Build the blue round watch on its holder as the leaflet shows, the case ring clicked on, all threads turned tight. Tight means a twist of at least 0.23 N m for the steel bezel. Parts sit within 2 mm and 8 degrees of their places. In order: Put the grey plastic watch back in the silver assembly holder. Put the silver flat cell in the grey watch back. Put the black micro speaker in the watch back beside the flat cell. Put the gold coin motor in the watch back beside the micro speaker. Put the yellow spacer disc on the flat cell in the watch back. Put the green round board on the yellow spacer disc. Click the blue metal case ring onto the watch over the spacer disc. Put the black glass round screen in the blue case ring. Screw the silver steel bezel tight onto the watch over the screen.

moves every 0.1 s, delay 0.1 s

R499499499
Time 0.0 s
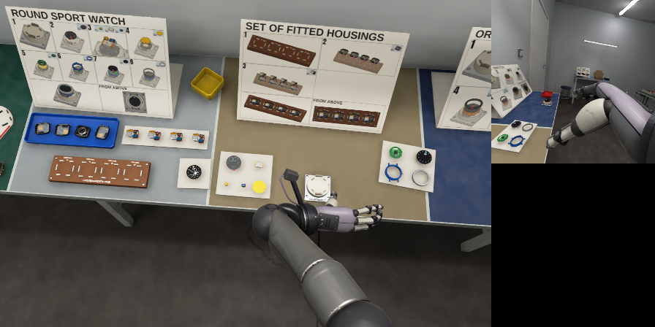C568 R555722316558563552581463456081t513490603i518589604m503590605r489590602e536659251

B504498500
B514493500
R500500501 B527487500
B540481500
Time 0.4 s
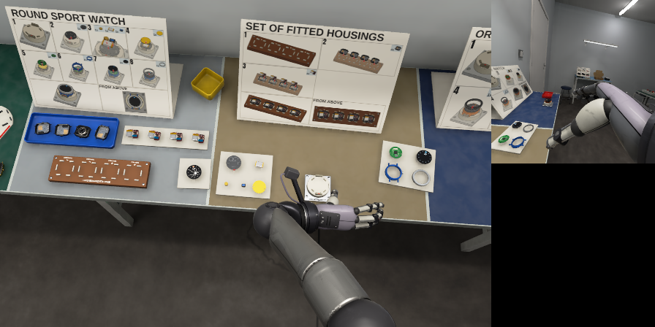C568 R556721320558562553581463455081t513490603i518589604m503590605r489590602e539659256

B550476500
B556473500
B556473500
B553475500
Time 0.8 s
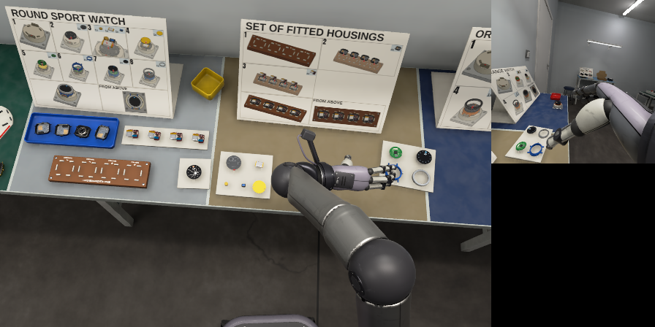C568 R567722344557563552581463456081t513490603i518589604m503590605r489590602e548659278

B546478500
B535483500
B522489500
hold
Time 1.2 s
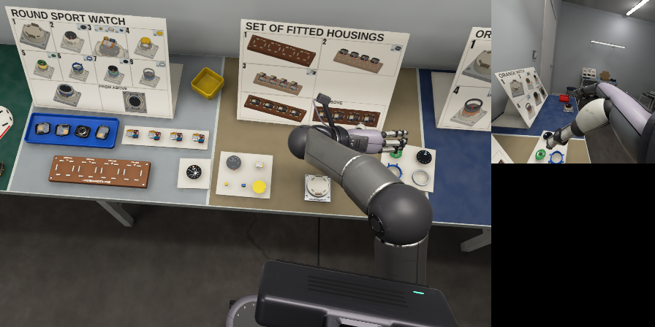C568 R574722360557563552581463456081t513490603i518589604m503590605r489590602e555659293

hold
hold
hold
hold
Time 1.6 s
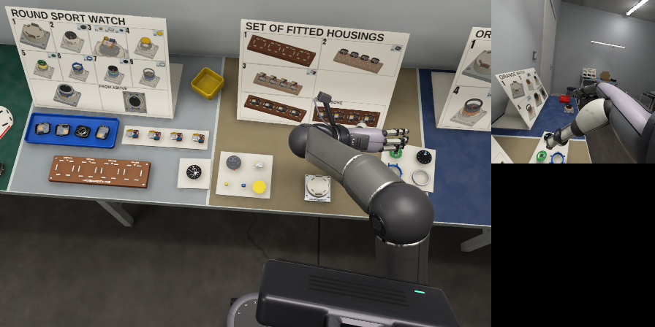C568 R573721359558563552581463456081t513490603i518589604m503590605r489590602e555659294

hold
hold
hold
hold
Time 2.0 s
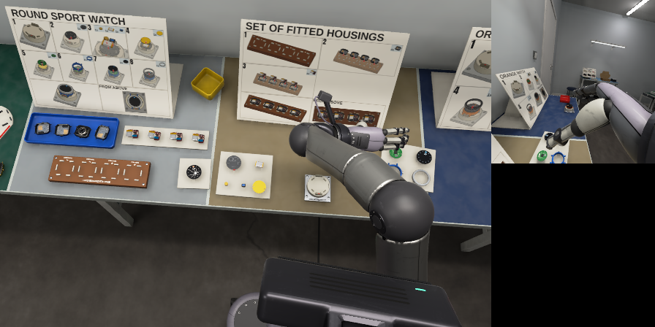C568 R574722359557563552581463456081t513490603i518589604m503590605r489590602e555659294

R498502502500498501500
R494507507499495502500
R487514513498489504500e506504507
R478522520496483507500e510507511
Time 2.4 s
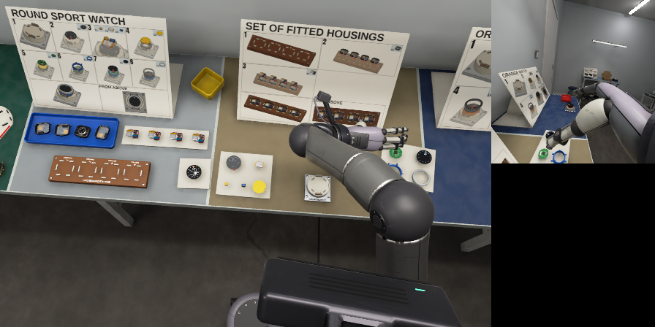C568 R572723361554564554584464459081t513490603i518589604m503590605r489590602e556660295

R468530526495476511500e515509515
R457537531494469514500e518512519
R444542534494463518500e522515522
R430545533494457521500e526519525
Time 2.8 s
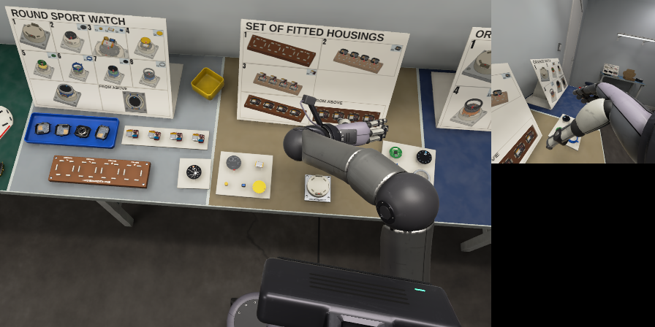C568 R560734370529573562595473487081t513490603i518589604m503590605r489590602e561663300

R416544530494452525500e529524526
R404539523495447527500e532528527
R396529515497444527500e533532526
R395517506500442525500e533534525
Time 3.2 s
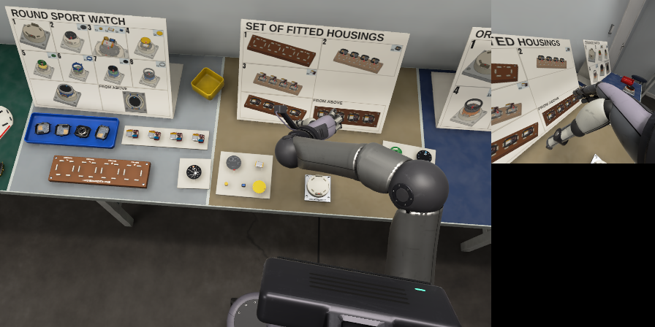C568 R532747378477578559593499537081t513490603i518589604m503590605r489590602e569671308

R400507498504441519500e530535523
R408500490509440512500e526535520
R418497481514440505500e521535518
R427497473520440499500e518535516
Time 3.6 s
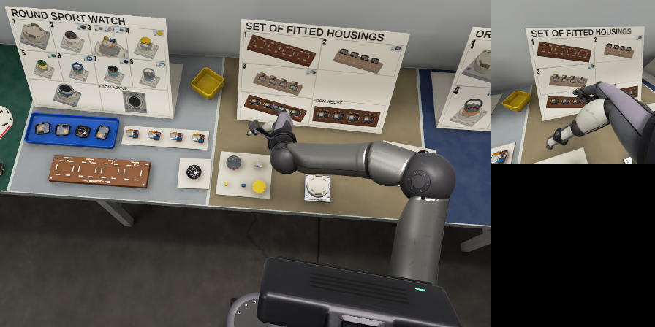C568 R502749377436568535554508584081t513490603i518589604m503590605r489590602e577681315

R435496466524441496500e516534514
R442494460528441494500e515533512
R449490456531443495500
R458486454533444495500
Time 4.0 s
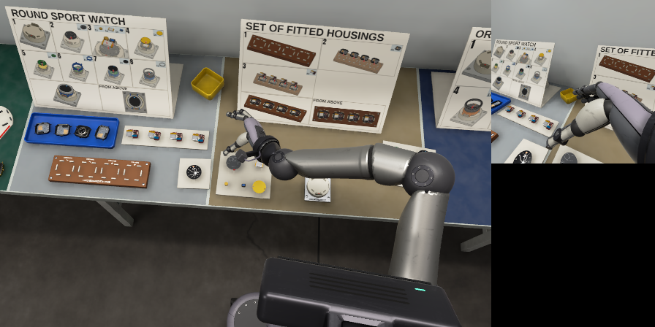C568 R483747365425566509495481598081t513490603i518589604m503590605r489590602e581691319

R469485454534447495500
R480487457535450493500
R492493462535454491500
R502501470536458488500
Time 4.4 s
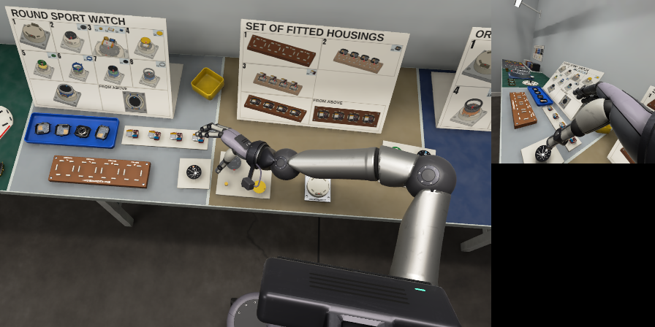C568 R475743352429571494446453570081t513490603i518589604m503590605r489590602e586699320

R511508478536463486500
R517515487536468483500e516524499
R522520495535473481500e516523498
R526523503533478480500e516521497
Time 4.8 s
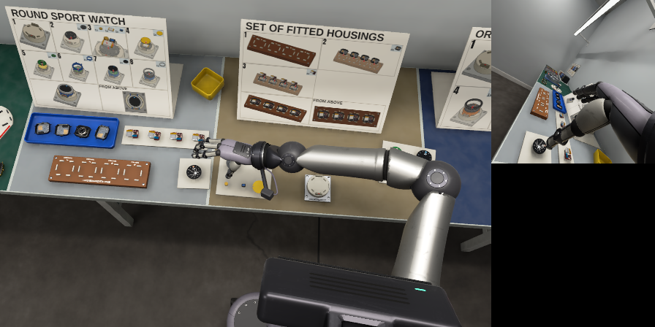C568 R479747346443582499420445525081t513490603i518589604m503590605r489590602e591706320

R529525510530482479500e513517497
R530524515528486480500e511516497
R529522517525489481500e512514496
R528519518522492482500e511512496
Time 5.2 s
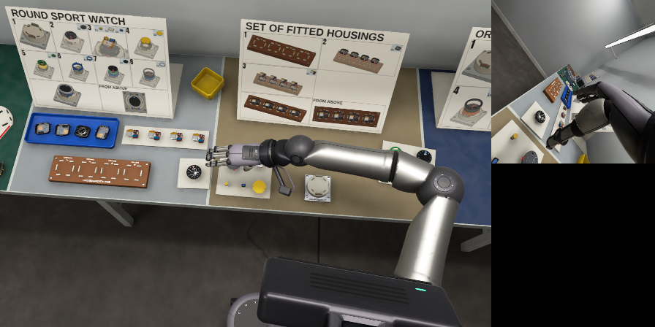C568 R489754351460590518408460495081t513490603i518589604m503590605r489590602e595712319

R525515517518494484500e508511497
R522512516515496486500e505507498
R517509512511498489500e505506498
R511505509508499493500
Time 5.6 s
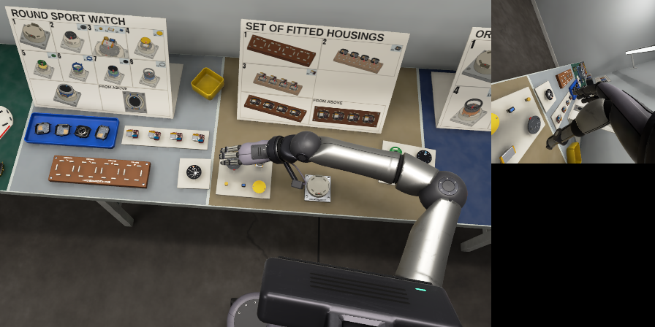C568 R496759356473591532404477485081t513490603i518589604m503590605r489590602e597715318

R506503505
R503502502502500498500
hold
hold
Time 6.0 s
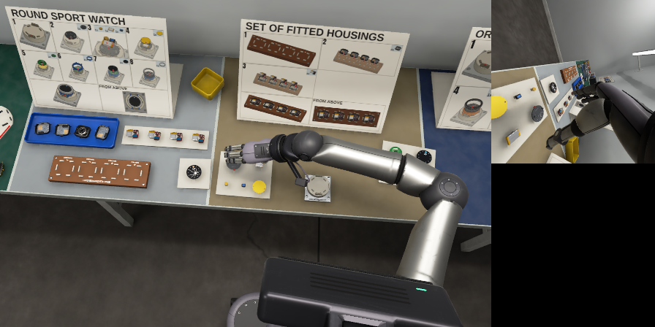C568 R498760358476591535403481484081t513490603i518589604m503590605r489590602e598715318

R499499499
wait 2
Rm500498500
Ri498500500m500483498r500489501
Ri496500500m500460486r500467495
Ri496500500m501453466r501449473
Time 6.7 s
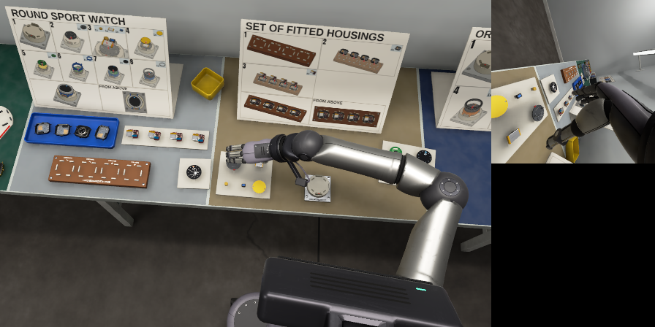C568 R498760358476591535403481484077t513490603i516589604m503569602r489575603e598715318

Ri497500500m502467462r502459457
Rm501487473r502479464
Rr501495482
Rm500500496r500499494
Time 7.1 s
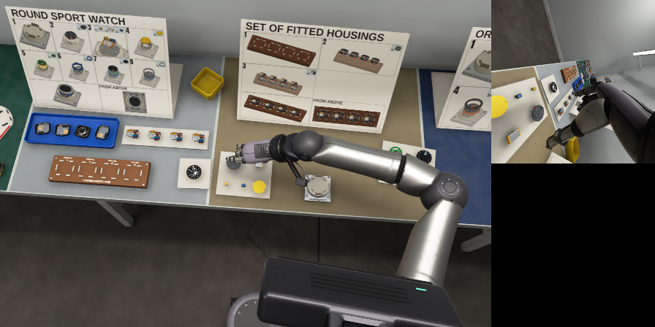C568 R498760358476591535403481484061t513489603i513589604m505537564r492534560e598715318

Rt500501500i500499500r500500495
R498503501498501499500t500508501i500492501
R495507503494502497500t500511497i500486493
R490515506490504495500t500514491i500485488
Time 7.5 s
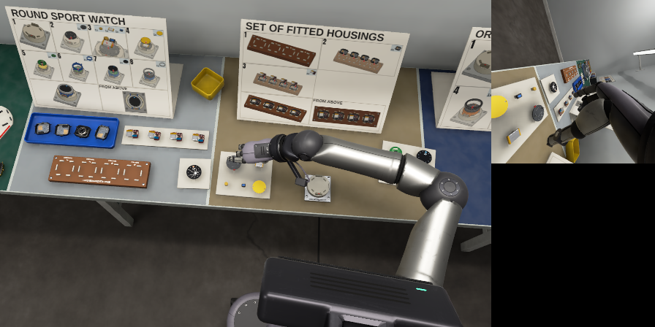C568 R498760358477591534403481485049t513497604i513579604m505537563r492534556e597715318

R485523509487505493500t500512491i500492493
R480532513485506492500t500511498i500493500m500500498r500500499
R476540516484507491500t500501496i500500497m501500500r500501500
R476543516483507490500t500505499i501494498m500500499r500500499
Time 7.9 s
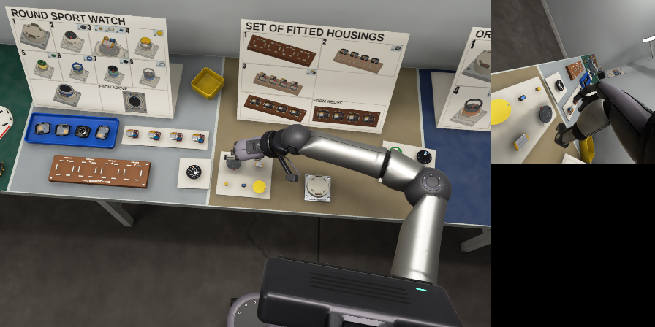C568 R494769361486597520401487493031t513510597i513568596m505537562r492534555e587717322

R478542514484507490500t501514496i502486495m500500498r500500498e452522508
R484535510485507490500t500498497i500502498m500500501r500500501
R490527506487506492500t500493499i499505498
R495517503491505494500t499491498i498510500
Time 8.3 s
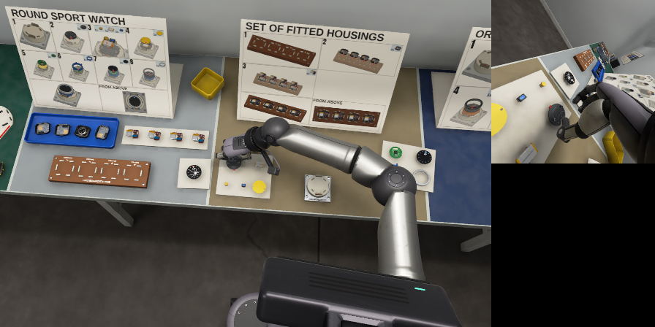C568 R488781365497600504400497501028t513512593i513566592m505537562r492534555e573723324

Ri499504500
R499504500498501498500
hold
hold
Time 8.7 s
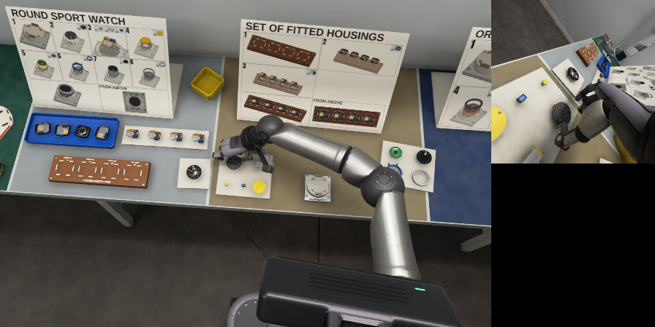C568 R488784365500600500400500504033t513508592i512570593m505537563r492534556e570724324

hold
R500503499
R500507499
R500510499
R500511499
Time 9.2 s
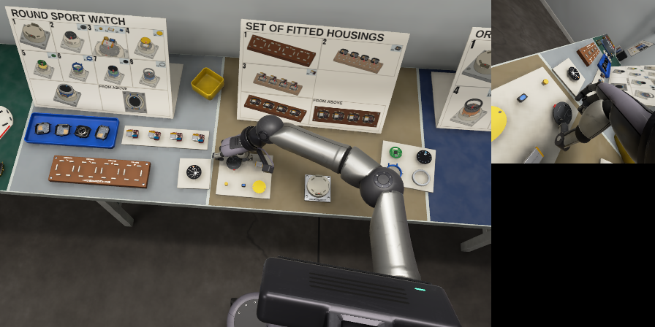C568 R488785365500600500400500503033t513508592i512570593m505537563r492534556e570725324

R500509499
R500508499
hold
hold
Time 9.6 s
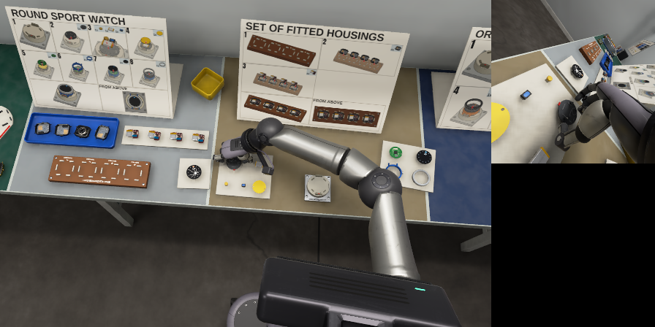C568 R488788365500600500400500504033t513508592i512570593m505537563r492534556e569727324

hold
Rt501504499i501496499
Rt501505499
Ri500496499
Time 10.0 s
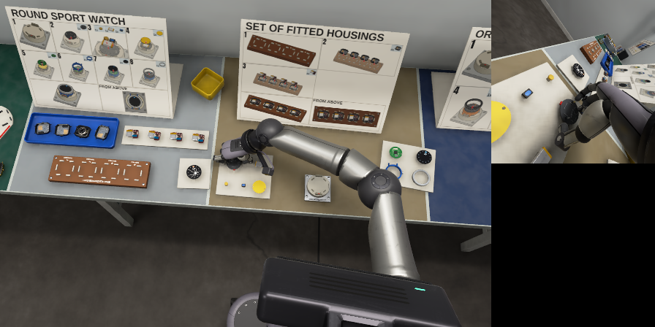C568 R488788365500600500400500503030t513510591i513568592m505537563r492534556e569727324

Rt500506500i500495500
Rt500505500i500495500
Ri500495500
Rt500499499i500499499
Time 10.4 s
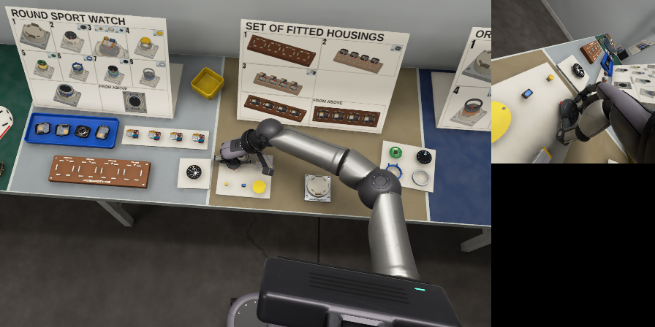C568 R488788365500600500400500503023t513515591i513564592m505537563r492534556e569727324

Rt500502499i501496499m500500498r500500498
Rm500500497
Rt500504499r500500497
Ri500496499m500500497
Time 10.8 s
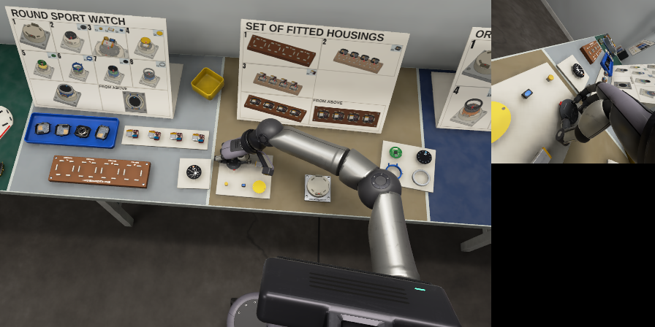C568 R488788365500600500400500503024t513514591i514563591m505537560r492534554e569727324

Ri500495499r500500498
Rm500500497r500500498
Rr500500498
hold
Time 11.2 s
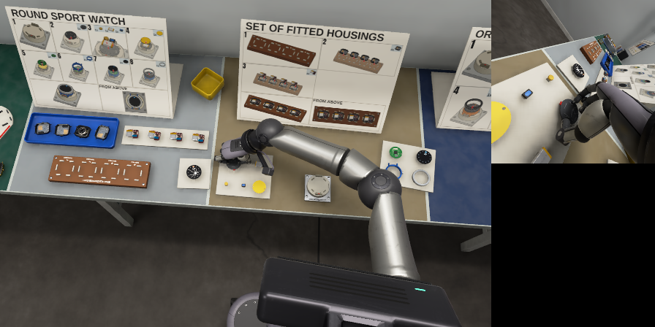C568 R488788365500600500400500503023t513514591i513563592m505537557r492534551e569727324

Rm500500498r500500498
hold
R499500499
Rm500500499r500501499
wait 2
R499496499
R500493498
R506488497
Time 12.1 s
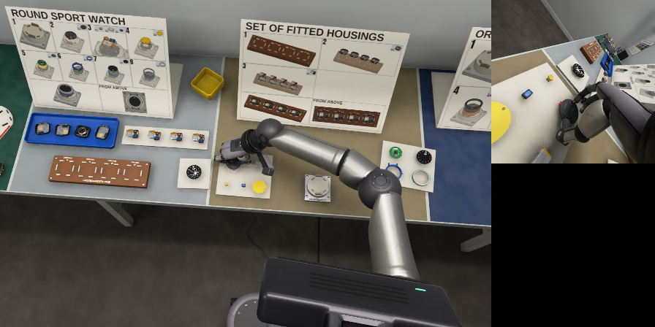C568 R488788365500600500400500503023t513514591i513563592m505537555r492535549e569726324

R515485494500501500500
R528484491500502500500
R540485487500504500500e546487495
R551488484500504500500e557487489
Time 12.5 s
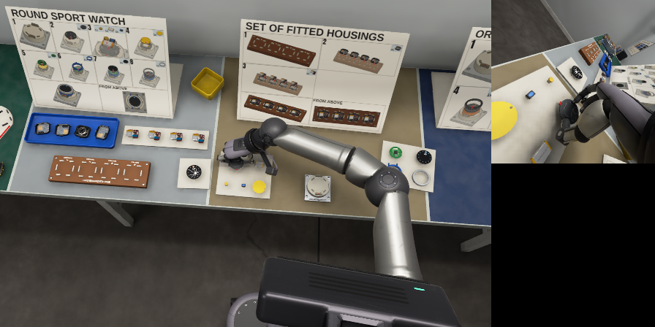C568 R493784363500600500400500505023t513514591i513563592m505537555r492535549e578722324

R558489481500505500500e562488484
R563491479500505500500e563488479
R565492479500505500500e563490473
R566495478499504500500e560493469
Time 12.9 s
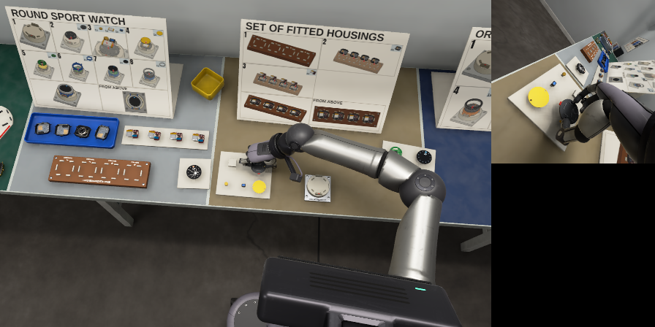C568 R510781358500600501400500510023t513514591i513563592m505537554r492535549e597719318

R565496478499504500500e558495464
R563498479499504500500e553496462
R560500480499505499500e547498461
R553502482499505499500e540499463
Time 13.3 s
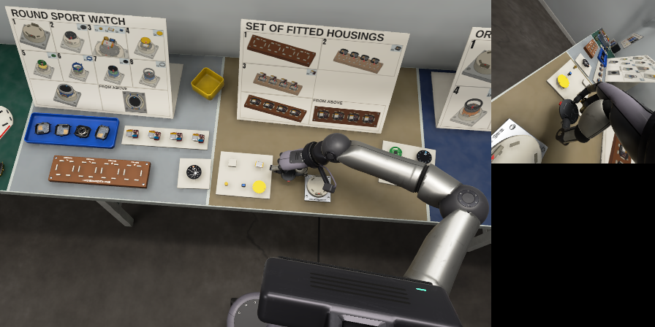C568 R530780352499600500401499514023t513514591i513563592m505537554r492535549e614717307

R544503485500504499500e530503468
R532505489500504500500e521503476
R521507493
R512506496500502500500
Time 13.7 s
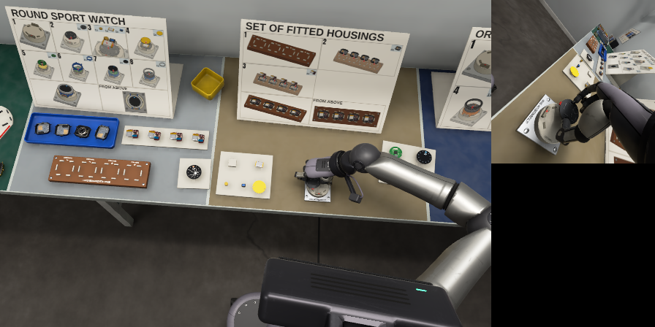C568 R544781348500600500402500519023t513514591i513563592m505537554r492535549e622718299

hold
hold
hold
hold
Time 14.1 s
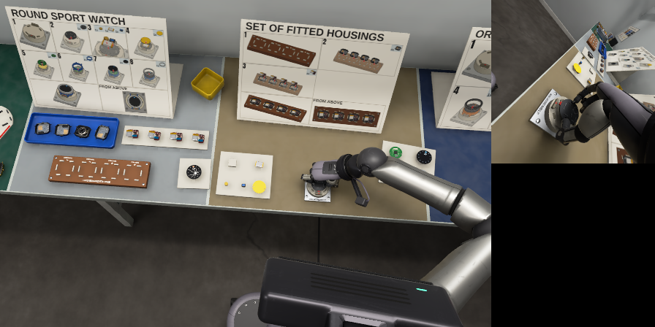C568 R546782347500600500402500520023t513514591i513563592m505537554r492535549e623718298

R499501500498500500500
R499503500497500501500
R499505500496500502500
R499506500496500502500
R499506500
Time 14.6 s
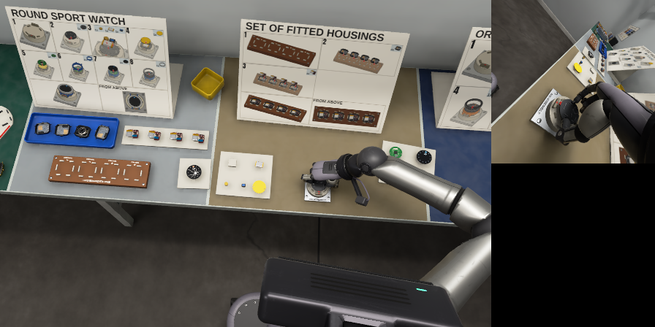C568 R546784347499600497402499520023t513514591i513563592m505537554r492535549e622719298

R499505500
R499504499
R499503499
hold
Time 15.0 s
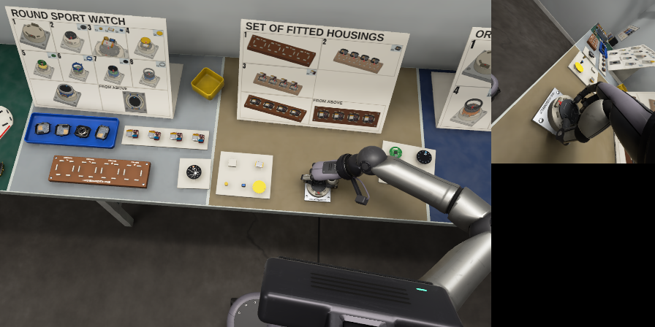C568 R546785347498600495402499520023t513514591i513563592m505537554r492535549e622720299

hold
R500499500
R500497500
R500495500
R499493500
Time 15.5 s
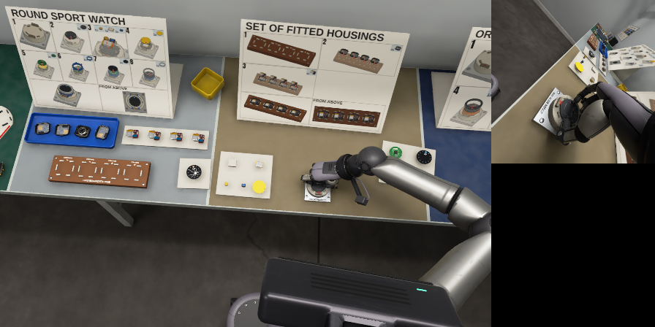C568 R546785347498600495402499520023t513514591i513563592m505537554r492535549e622720299

hold
hold
R499498499
hold
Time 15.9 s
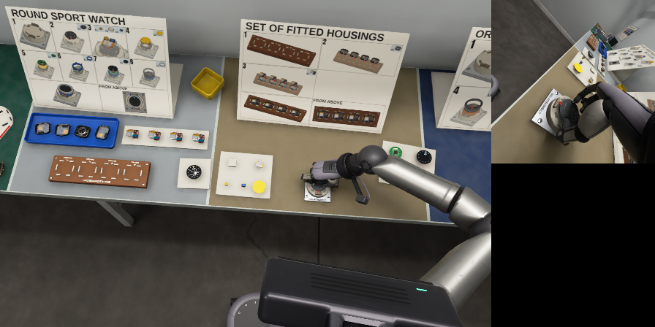C568 R546784347498600495402499520023t513514591i513563592m505537554r492535549e622719298

hold
R499501499
R499503500500500501500
R500505500
R500505500
R500504500
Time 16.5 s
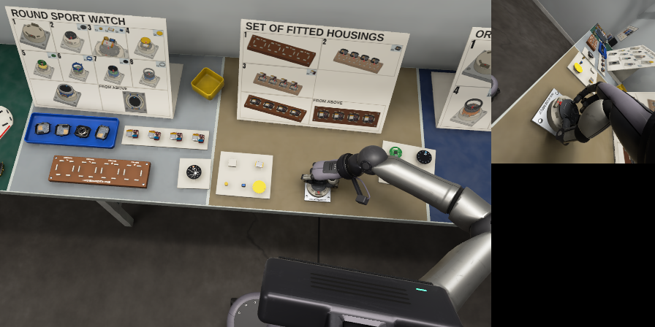C568 R546785347497600495402498520023t513514591i513563592m505537554r492535549e622720298

R499503499
hold
hold
hold
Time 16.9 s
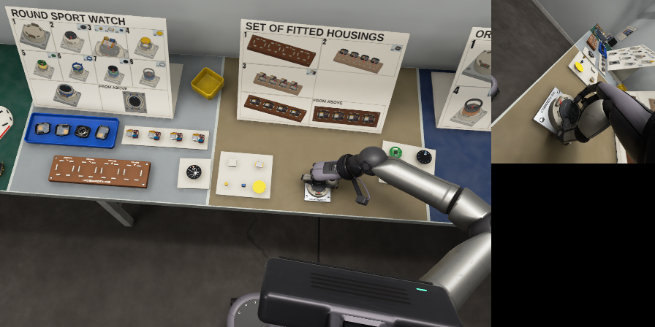C568 R546786347497600495402498521023t513514591i513563592m505537554r492535549e622720298

R499498500
R499496500t501504500i501495498r500501499
R499495500
R499493500
hold
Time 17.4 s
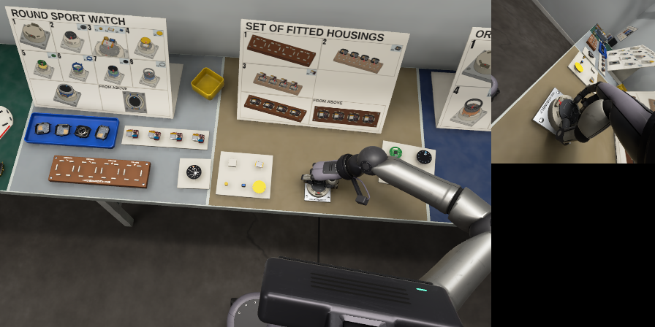C568 R546785347497600495402498520023t514514591i514563591m505537554r492536548e622720298

hold
hold
R499499499
hold
hold
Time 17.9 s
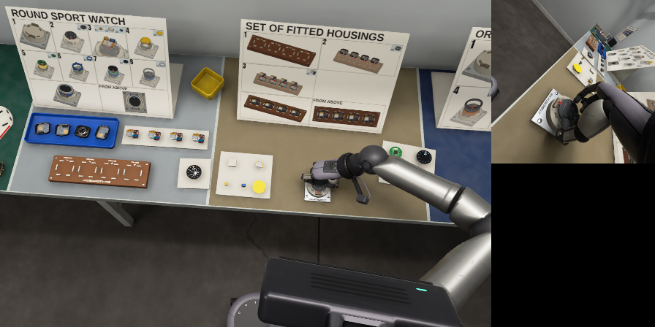C568 R546784347497600495402498520024t514514591i514563591m505537554r492536548e622719298

R499501500500499498500
R498503500499499496500
R498504500
R499505500
R499504500
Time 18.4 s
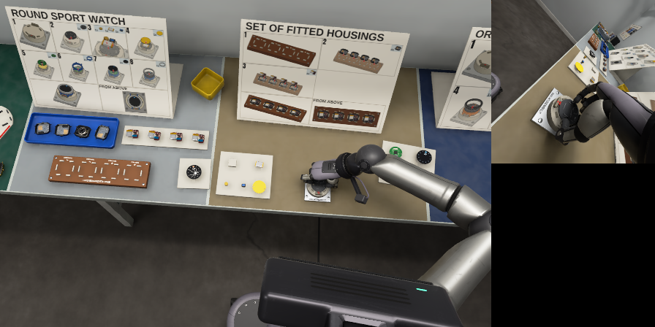C568 R546785347500600494402501520024t514514591i514563591m505537554r492536548e621719300

hold
R499502499
hold
hold
R499499500
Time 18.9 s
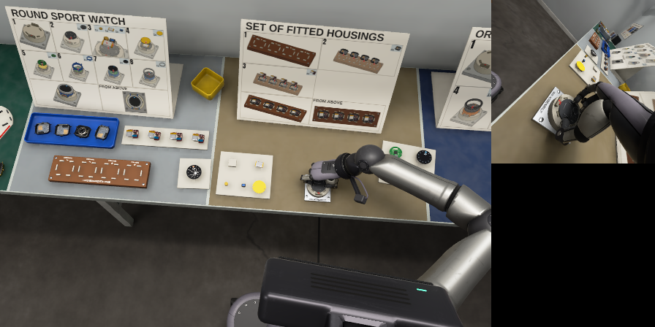C568 R546786347500600494402502520024t514514591i514563591m505537554r492536548e621719300

R499497500
R499495500
R499493499
hold
hold
